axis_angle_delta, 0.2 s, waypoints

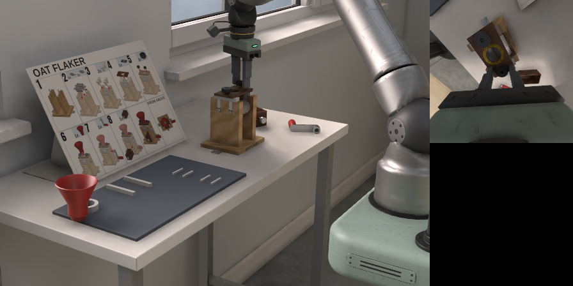R 604 -265 169, 0 -1 -100, 92 -40 0, 35. Camera -352 1343 647, 51 -79 -33, -84 -55 1

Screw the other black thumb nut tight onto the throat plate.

position: 0.0 0.0 0.0; rotation: 0.00 0.00 1.00 29.5
